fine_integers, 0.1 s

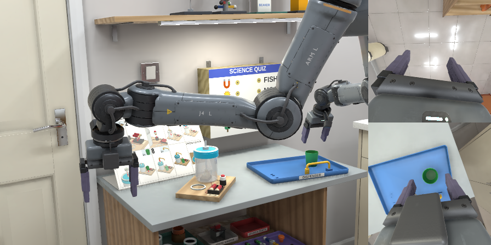R 215 -657 125, 24 -33 -91, -81 -59 0, 78. L 526 394 228, 11 -12 -99, -78 -63 -1, 94. Base. Camera -10 1195 570, 39 -90 -20, -92 -39 -4
21529,-65656,12549,25825,-13201,5550,7764,52597,39378,22845,27747,-13223,2366,9400,0,0,0

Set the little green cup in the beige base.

21708,-65894,11021,25793,-13153,5457,7764,52622,39354,22846,27744,-13232,2366,9400,7,10,0
